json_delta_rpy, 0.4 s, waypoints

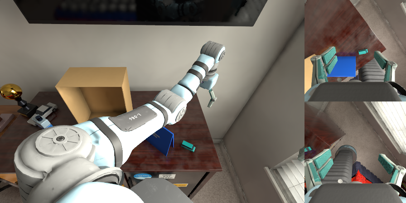R 553 -213 266, 0 0 -100, 0 -100 0, 120. L 557 231 262, 7 2 -100, 4 -100 -1, 102. Camera 79 55 711, 50 49 -71, 70 -71 0

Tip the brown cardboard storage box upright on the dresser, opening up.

{"right": {"position": {"x": -0.2, "y": 1.3, "z": 0.5}, "rotation": {"roll": -0.1, "pitch": -0.1, "yaw": 0.0}}, "left": {"position": {"x": -16.9, "y": 58.1, "z": -13.9}, "rotation": {"roll": 2.8, "pitch": -15.8, "yaw": 7.2}, "grip": 0.66}}
